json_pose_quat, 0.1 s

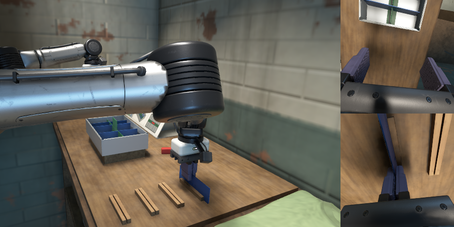R 572 -361 853, 0 0 -100, -90 45 0, 2. L 700 183 1010, -16 -30 -94, -89 46 0, 94. Camera -11 -694 1203, 80 55 -26, 58 -82 3
{"right": {"position": [0.572, -0.361, 0.853], "rotation": [0.001, -0.527, 0.850, 0.001], "gripper": 0.002}, "left": {"position": [0.700, 0.183, 1.010], "rotation": [0.150, 0.512, -0.841, 0.089], "gripper": 0.094}}

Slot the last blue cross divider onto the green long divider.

{"right": {"position": [0.572, -0.361, 0.854], "gripper": 0.000}}
